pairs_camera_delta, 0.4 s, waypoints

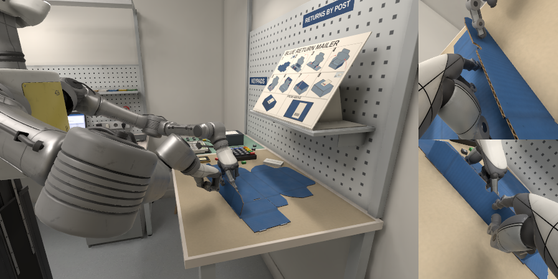R -7 193 724, 7 95 32, 77 -25 58, 0, tips 27 85 102, 29 136 122, 5 44 70, -11 40 64. L 84 182 895, 19 92 34, -35 -26 90, 104, tips 6 31 123, 26 -141 119, 6 -44 69, -11 -41 63. Base. Camera 425, -2 -96 -28

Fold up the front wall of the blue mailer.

R: position x=-36 y=+12 z=-70 rotation rx=-2.0 ry=-0.9 rz=+2.3 thumb thumb_x=+0 thumb_y=+0 thumb_z=+0 index index_x=+0 index_y=-11 index_z=+7 middle middle_x=+0 middle_y=+0 middle_z=+0 ring ring_x=+0 ring_y=-1 ring_z=+0 | L: position x=-4 y=+14 z=+5 rotation rx=+1.0 ry=+0.0 rz=+1.1 grip=-12 thumb thumb_x=+1 thumb_y=-3 thumb_z=+2 index index_x=+9 index_y=+7 index_z=+4 middle middle_x=+0 middle_y=+0 middle_z=+0 ring ring_x=+0 ring_y=+0 ring_z=+0 | base forward=+0 left=+0 turn_left=+0.0
